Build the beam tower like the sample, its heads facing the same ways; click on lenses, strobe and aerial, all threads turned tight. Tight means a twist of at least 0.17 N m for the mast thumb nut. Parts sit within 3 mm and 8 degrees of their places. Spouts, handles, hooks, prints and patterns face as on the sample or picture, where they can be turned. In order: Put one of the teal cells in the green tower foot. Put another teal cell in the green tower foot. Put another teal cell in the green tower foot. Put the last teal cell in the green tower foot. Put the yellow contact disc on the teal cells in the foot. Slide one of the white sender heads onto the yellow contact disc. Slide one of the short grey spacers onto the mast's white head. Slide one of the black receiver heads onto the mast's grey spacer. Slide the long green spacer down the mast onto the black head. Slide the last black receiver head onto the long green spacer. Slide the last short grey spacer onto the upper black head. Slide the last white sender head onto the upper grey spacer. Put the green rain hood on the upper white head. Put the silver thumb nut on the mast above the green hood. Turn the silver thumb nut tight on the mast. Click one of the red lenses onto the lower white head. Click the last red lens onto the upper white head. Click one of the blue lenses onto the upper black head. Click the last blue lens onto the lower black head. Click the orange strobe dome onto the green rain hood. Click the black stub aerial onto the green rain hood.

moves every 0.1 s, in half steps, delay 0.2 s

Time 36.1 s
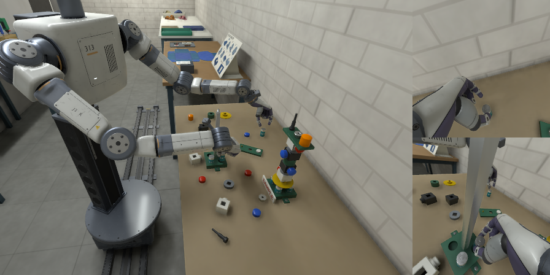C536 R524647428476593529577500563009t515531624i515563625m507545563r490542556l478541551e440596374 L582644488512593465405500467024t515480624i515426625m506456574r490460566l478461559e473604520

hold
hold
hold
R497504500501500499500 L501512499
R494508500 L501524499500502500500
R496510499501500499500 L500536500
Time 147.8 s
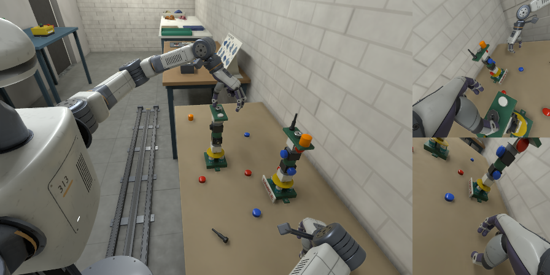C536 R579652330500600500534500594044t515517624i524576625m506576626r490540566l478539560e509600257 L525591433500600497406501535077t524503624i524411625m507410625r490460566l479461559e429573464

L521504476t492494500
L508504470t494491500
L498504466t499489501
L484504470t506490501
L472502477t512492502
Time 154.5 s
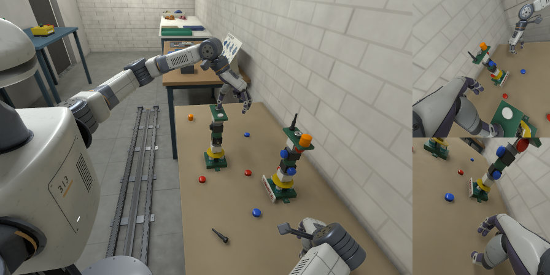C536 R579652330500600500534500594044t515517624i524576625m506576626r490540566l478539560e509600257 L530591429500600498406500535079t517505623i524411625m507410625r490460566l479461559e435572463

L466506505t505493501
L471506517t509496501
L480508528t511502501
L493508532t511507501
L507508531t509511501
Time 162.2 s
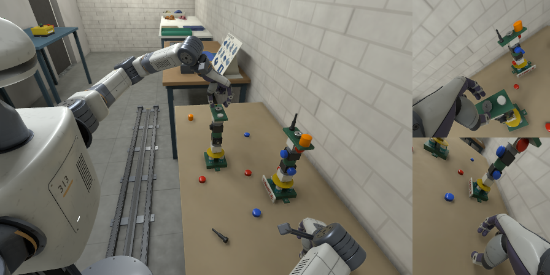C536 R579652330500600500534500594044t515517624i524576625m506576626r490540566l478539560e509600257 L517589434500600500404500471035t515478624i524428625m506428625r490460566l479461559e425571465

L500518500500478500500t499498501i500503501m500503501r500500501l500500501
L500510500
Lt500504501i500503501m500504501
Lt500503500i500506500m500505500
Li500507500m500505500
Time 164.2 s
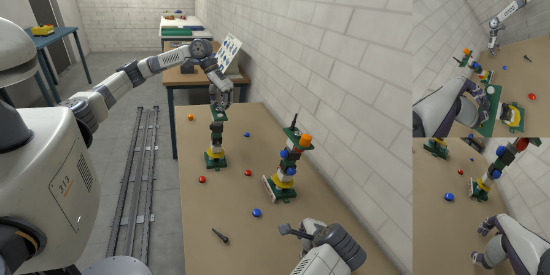C536 R579652330500600500534500594044t515517624i524576625m506576626r490540566l478539560e509600256 L517593433500600500425500566017t516473624i526440627m507441625r490460560l479460554e426574465

hold
Lm499509496r499499499l500499498
hold
hold
L495496503t500489497i498510497m500505498l501500500
L495494503t501500500i501500500m501500500r501500500l500501501
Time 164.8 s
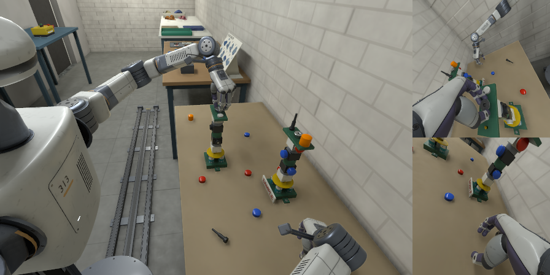C536 R579652330500600500534500594044t515517624i524576625m506576626r490540566l478539560e509600257 L517593433500600500444501583018t516473624i525439627m506442625r490458556l478458551e431574464

L497490503t500502500i500498500m500498500
L496488502500500500500t500504500i500496500m500496500
L496484502500488500500t499509500i499488499m500489499r500501502l500500502
L497482500500468500500t499505501i499489498m500488500r500503503l501502503
L500488500500434500500t499501500i499494498m500492500r499501506l501501505
L500494500500406500500t499498500i499500499
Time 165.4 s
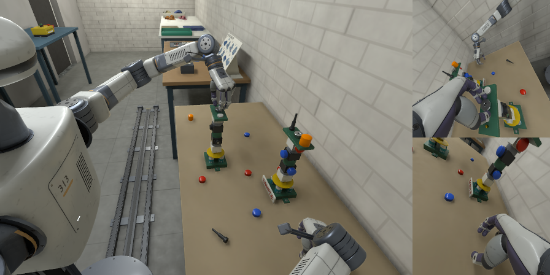C536 R579652330500600500534500594044t515517624i524576625m506576626r490540566l478539560e509600257 L517591433500600500442500581028t516477624i525433627m506436625r491459557l478459552e431574464

L500498500500394500500r500500503l500500503e455492508
L500500500500390500500i500502500r500500502
L501500499500388500500r500500502l500500502
L501500499500388500500r500500502
L501500501499388499500r500500502
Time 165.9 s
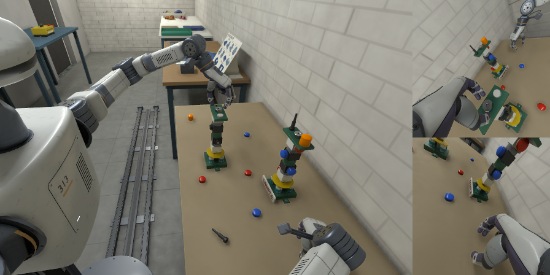C536 R578652330500600500534500594044t515517624i524576625m506576626r490540566l478539560e509600257 L516589434500600500401500517036t515479624i524428625m507428625r490460563l478461557e422572466

L501502501500392500500r500500502l501500501e561474483
L500512500500418500500
L500520500501448501500t500496500i500504500m500505500
L499520501501474501500
L500512500t500496500i500504500m500505500
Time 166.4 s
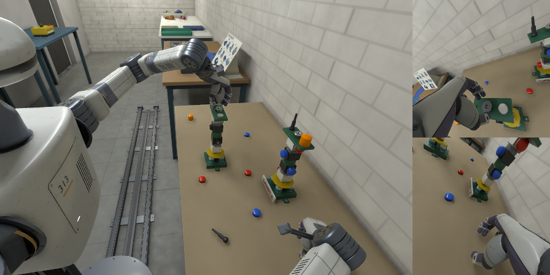C536 R579652330500600500534500594044t515517624i524576625m506576626r490540566l478539560e509600257 L517590433501600500427501432035t515479624i524428625m507428625r490460566l479461559e433567463

Lt500501500i500504500m500505500
Li500504500m500505500
L501500501i500504500m500505500
Li500504500m500505500
L500498500500502500500i500504500m500505500
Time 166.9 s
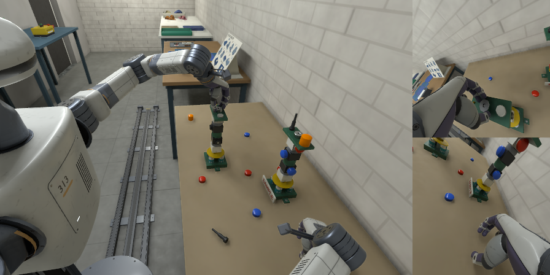C536 R579652330500600500534500594044t515517624i524576625m506576626r490540566l478539560e509600257 L516593433501600500435501424026t515477624i524435625m506436625r490460566l479461560e435568462

L500498500500510500500i500504500m500505500
L500500500500538500500i500505500m500500499
L499500499499566501500i500505500m500499499
L499500499499580501500t500494499i499502499m500504498
L500500497499582499500t501485497i498507497m499509497r500499498l500500498e448514513
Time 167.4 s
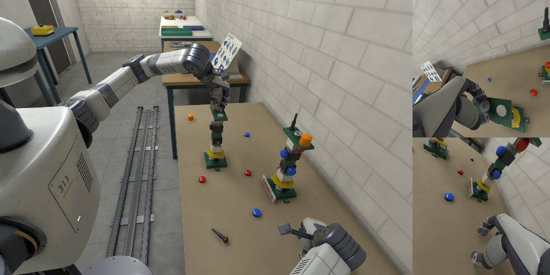C536 R579652330500600500534500594044t515517624i524576625m506576626r490540566l478539560e509600257 L517592434500600501427501432023t515478624i524440626m507440626r490460566l479461560e433568463

L498500496499582499500t502477494i497512495m499512496r500500497
L498500496499582499500t501476493i498514495m499511496l500500497
L498500496500582500500t499478493m500511495r500500497
L498502496500584500500t497479493r500500497l501499498
L498502496500584500500r500500497l501499498
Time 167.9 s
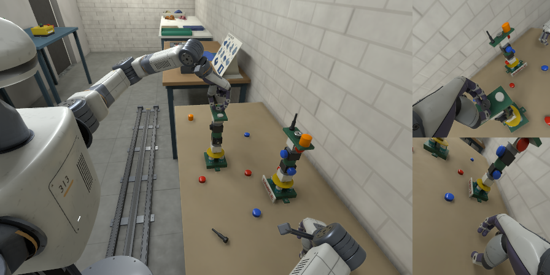C536 R579652330500600500534500594044t515517624i524576625m506576626r490540566l478539560e509600257 L517592434500600500400500496018t518473624i524438626m506442625r490460564l479460557e422572466

L498502496497580500500t495480494m500512494r500500497l501499498e522500496
L496502496497556500500
L496502496500530500500t493480493r500499497l500500498
Lt496482494i497516494m499510495l500500498
hold
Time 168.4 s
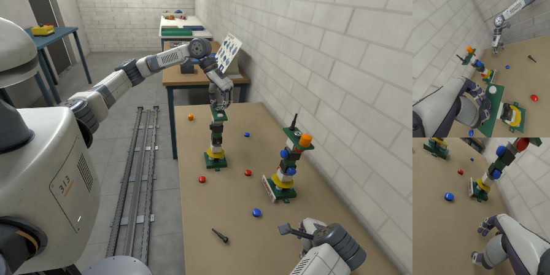C536 R579652330500600500534500594044t515517624i524576625m506576626r490540566l478539560e509600256 L518592434501600500418501558015t517471623i525438626m507444625r490460560l479459554e424573466

L493502493499502501500t497489497i497514495m499507496r499499499l500499498
Lt497494499i497511497m500504498r499498499l500499499
Lt497500500i498507498m500501499r499499501l500500501
L493502496t498499500i500504499r500500501l500501501
L493498496t500499500i501501500m501500500r501501500
L493496496t501500499i501498499m500498500
L494494495t501503499i500497499m500496500
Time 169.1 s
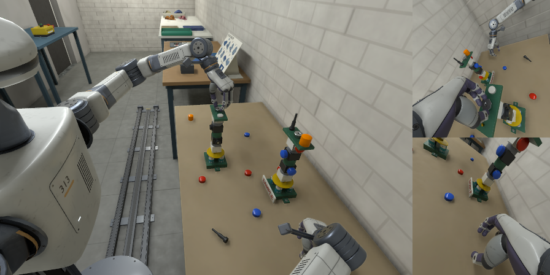C536 R579652330500600500534500594044t515517624i524576625m506576626r490540566l478539560e509600257 L518592434501600500421501562016t515472624i524437626m506445624r490458558l478459553e425573465

L494488495499494501500t500509500i500491499m500485500r500501502l501500501
L497482495499480501500t500507501i499491500m500482500l500500502
L499484499500454500500t500503501i499495500m501487500r499501506l501502503
L500492500500424500500m500496500l500501505
L499498501499404501500
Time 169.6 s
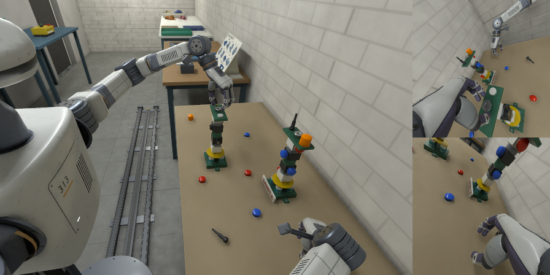C536 R579652330500600500534500594044t515517624i524576625m506576626r490540566l478539560e509600257 L517589433500600500416501554036t515479624i525427626m506429625r491460559l478460554e425573465

L500500500500398500500i500501500m500502501r500500502
L500500500500398500500r500500502l500500502e522478493
L501500499500398500500
L501500499500396500500r500500502
L500502500500396500500
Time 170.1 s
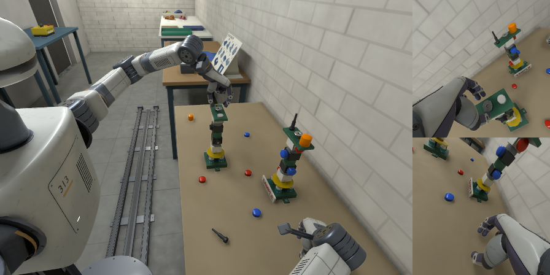C536 R579652330500600500534500594044t515517624i524576625m506576626r490540566l478539560e509600257 L517589434500600500404500473035t515478624i524428625m506428626r490460565l478461559e424571465

L500506500501412501500e564474477
L500518500501436501500
L500520500501464501500t500496501i500505500m500506500
L500516500499486501500
L500506500499496501500i500506500m500506499
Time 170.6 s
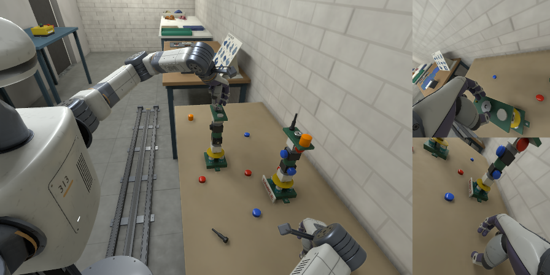C536 R579652330500600500534500594044t515517624i524576625m506576626r490540566l478539560e509600257 L517591434501600501448501415034t515478624i524428625m506429626r490460566l478461560e438565461

Lt499500500i500506500m500506500
Li500506500m500506500
Lt500501499i500506500m500505500
L501500501500502500500i500506500
L500500500500506500500i500506500m500500499
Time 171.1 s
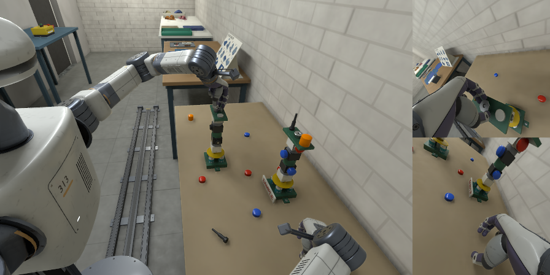C536 R579652330500600500534500594044t515517624i524576625m506576626r490540566l478539560e509600257 L517592434500600500451500413023t515476625i524438626m506438626r490460566l478461560e439565460

L500500500500524500500t500489498i499504498m500504498r500499499l501500499
L499500499500552500500t501480496i498507497m500508497r500500497l501500497
L499500499500572500500t501479495i498508496m500509497
L500500500500580500500r500500497
L501502499499582499500t498481494i498512495m499508496r500500497l501500498
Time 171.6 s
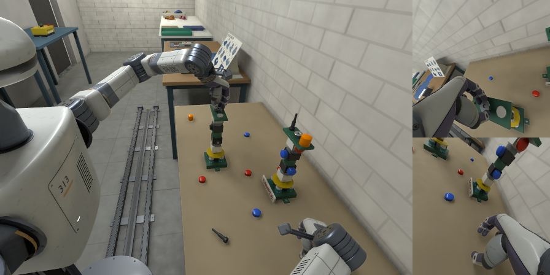C536 R579652330500600500534500594044t515517624i524576625m506576626r490540566l478539560e509600257 L517592434500600500431500428018t517473624i524439626m506441625r490460564l479461558e435567462

L503502497499584499500t495482494i498514495r500500497l501499498
L501502496500584500500t492483495r500500497l501499498
L501504496500584500500t496489497i498508498m501506497r500500497l500500498e471510506
L501508496500584500500t498489497i498507498m501506497r500499498l500500498
L500508492500584500500t499489496i498508497m501506497l500499498
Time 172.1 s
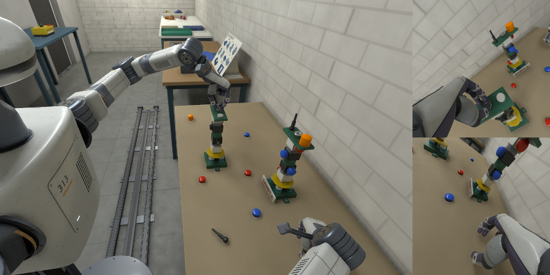C536 R579652330500600500534500594044t515517624i524576625m506576626r490540566l478539560e509600257 L517591434500600500400500492008t519466623i524442624m505444624r490460560l479460555e423572466

L500508492500568503500
L498510493500542503500t499486495i499510496r499499499l500499499
L497510497500520503500
Lt499483494i499511496m500501499r500499499
hold
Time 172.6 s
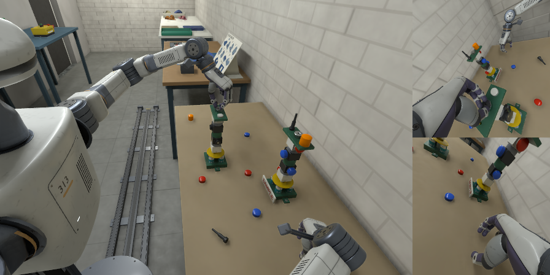C536 R579652330500600500534500594044t515517624i524576625m506576626r490540566l478539560e509600256 L517591433501600500411501545006t518467623i523441625m506450621r490459558l479459552e422573466

Lm500501499r500499498l500499499
hold
L500508500t500484494
L500506500t499490496i499505498m500495502r500500502l501501501
L500504500t498503500i500495500m500485504r500501504l501501503
L500500500t497511502i501488501m500479505r500502508l501502504
L500496500501498501500t497513502i501486501m500483503l501502507
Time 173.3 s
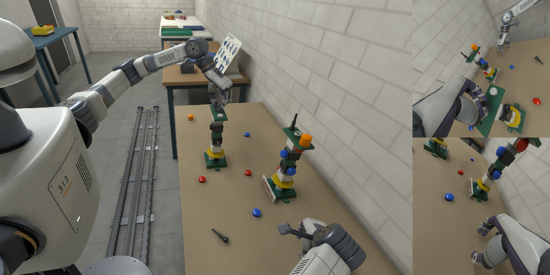C536 R579652330500600500534500594044t515517624i524576625m506576626r490540566l478539560e509600257 L517591433501600499411501546004t518466623i524441625m506450620r490458557l478458551e423573466

L501490501500486500500i500490501m500488502
L500484500500470500500i499497500m500496500r500500502l500501504
L500488500500452500500t500501500r500500502
L500496500500438500500e492488500
L500500500500432500500
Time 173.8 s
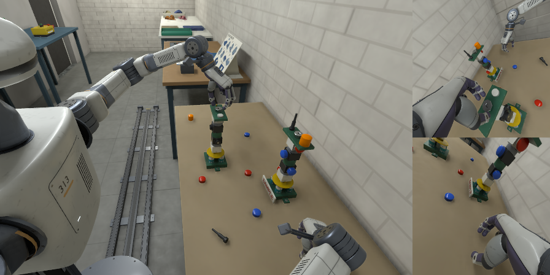C536 R579652330500600500534500594044t515517624i524576625m506576626r490540566l478539560e509600257 L517589434501600500407501537035t515478625i524428626m506428625r490460565l479461559e422573466

L500502500500434500500
L500512500500444500500
L500520500500458500500t500494500i500505500m500504500
L500518500500478500500
L500510500500492500500i500505500m500504500
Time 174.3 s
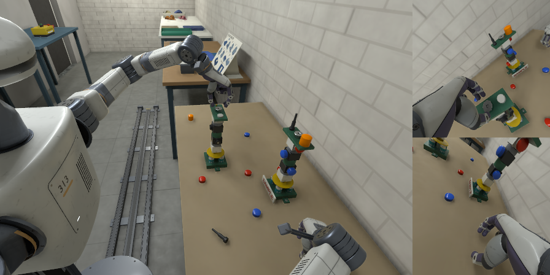C536 R579652330500600500534500594044t515517624i524576625m506576626r490540566l478539560e509600257 L517589434501600500401501483035t515478624i523428625m506428625r490460566l479461560e423570466

L500504500t501500500i500505500m500504500
Lt500501500i500505500m500504500
Li500505500m500504500
Li500506500m500504500
L500500500i500501500m500504500
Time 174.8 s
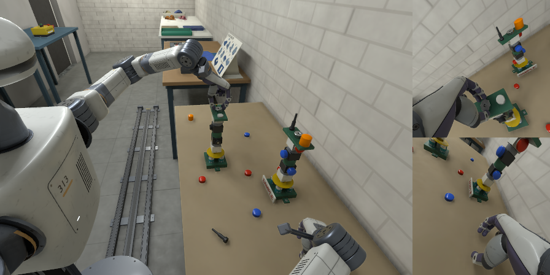C536 R579652330500600500534500594044t515517624i524576625m506576626r490540566l478539560e509600257 L517592434501600500404501473024t515474625i523436626m506434625r490460566l479461560e423571466

Lm500504501
L500500500500504500500m500504500
L500500500500510500500m500502500
L500500500500528500500t501489498i500506498m500503498r500500499l500500499
L500500500500548500500t502480495i499510497m500507496r500500497l500500497
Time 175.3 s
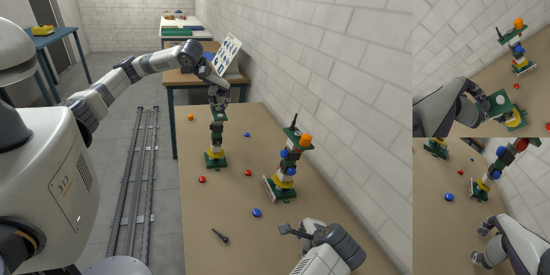C536 R579652330500600500534500594044t515517624i524576625m506576626r490540566l478539560e509600257 L517592434501600500403501474021t515475625i523438626m506440626r490460566l479461560e423571466

L500500500500558500500t502480494i499511497m500507496l501500497
L500502500500560500500t500488497i499507498m500504498r500500497
L500504497500560500500t499498499i499503499m500501499r500500497l501499498
L500506497499558501500t498498499i499502499r500499498l500499498
L500506497499542501500t498497499i500503499m500502499e507496498
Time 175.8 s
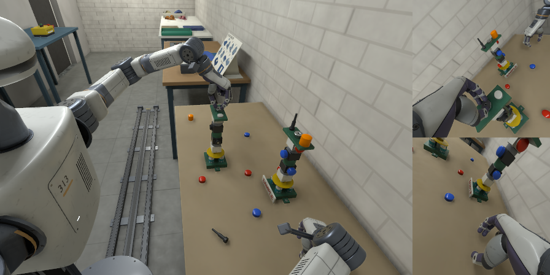C536 R579652330500600500534500594044t515517624i524576625m506576626r490540566l478539560e509600257 L517591434501600500401501513010t517467623i524442625m506442624r490460563l479461557e421572466

L498506496501524501500
L497506497t498494499i500504499m500503499r500499499
Lt499493498i499505499l500500499
L497506497499500501500t499492498m500503499r500499498
Lt499491497i499506498m500504498l500499499
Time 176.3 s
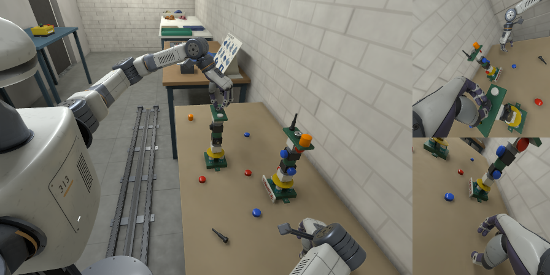C536 R579652330500600500534500594044t515517624i524576625m506576626r490540566l478539560e509600257 L517591434501600500410501543010t518467623i524442625m506443624r490459561l479460555e422572466

Lt499490497l500499499
L497504497500492503500t499492497i499504498m500503498
L497500495500478503500t498500499i500497499m501496500r500500502l500500502
L497496495501458501500t498508501i500490500m501489501r500502504
L497496495500434500500t499511502i501487501m501487502r500503504l501502504
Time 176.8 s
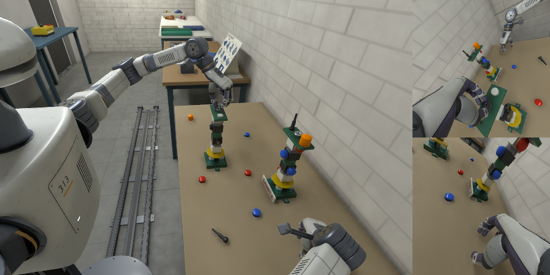C536 R579652330500600500534500594044t515517624i524576625m506576626r490540566l478539560e509600257 L517591434501600499409501541009t517467623i523441625m505442624r490458559l478459554e422572466

L498498496500420500500t499511502m500489501r500502504l501502503
L500500500500416500500r500500502l501501503
L501500501500414500500t500502500i500499500m500498500l500500502
L501500501500414500500r500499501e543476488
L501500499500414500500
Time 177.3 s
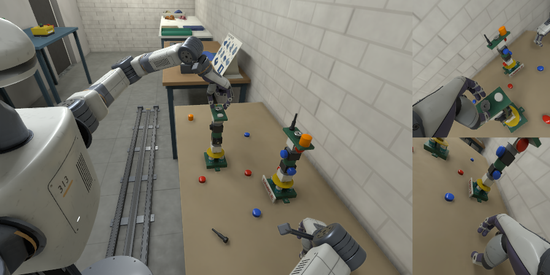C536 R579652330500600500534500594044t515517624i524576625m506576626r490540566l478539560e509600256 L516591433500600500401500486034t515478625i524429625m506428625r490461565l479461558e423571466

L500498497501414501500
L500508497501424501500
L500522500501444501500
L500528503500466500500t500495500i500504500m500505500
L499518501500484500500
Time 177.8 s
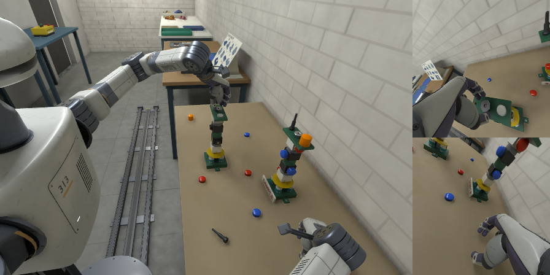C536 R579652330500600500534500594044t515517624i524576625m506576626r490540566l478539560e509600257 L516591433501600500436500423034t515478624i524429625m506428625r490460566l479461559e436566462

Li500504500m500505500
Lt501494500i500505500m500505500
L503508503m500505500
Lt501494500i500505500m500505500
L501508501501504501500t500493500i500505500m500500499
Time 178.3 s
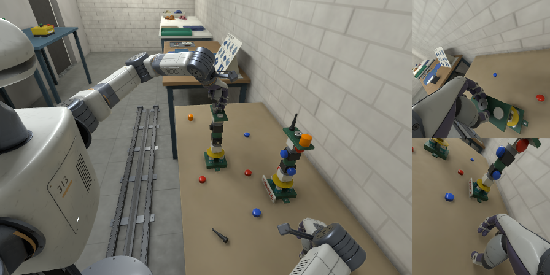C536 R578652330500600500534500594044t515517624i524576625m506576626r490540566l478539560e509600257 L516593433501600500450501414027t514475625i524434625m506434625r490460566l479461559e439566460

L501508501501506501500t500497499i500501500m500501499
L501508501500524500500t501488497i499504499m500506498r500500499l500500499
L501510501499554501500t502480493i498508497m499511496r500500497l500500497e456510517
L501508501500576500500t502474491i498512496m499513495l501500497e437514522
L501508501500582500500t500475491m500511495r500500497
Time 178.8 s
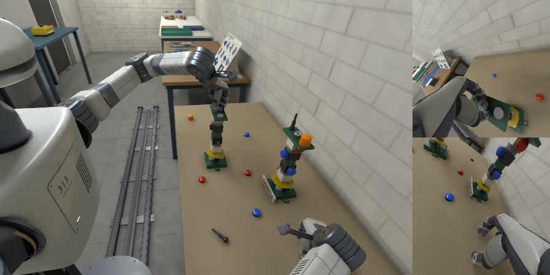C536 R579652330500600500534500594044t515517624i524576625m506576626r490540566l478539560e509600257 L516593433501600500444501417022t515473625i524437626m506436625r490460565l479461559e438566461

L503508500500584500500t498476491m500509496r500500497l501499498
L503508500500584500500t496476492i498512496l500500498
L501506499500586500500r500500497l500500498
L501506499500586500500t495476492r499500497l500500498
L501506499500586500500
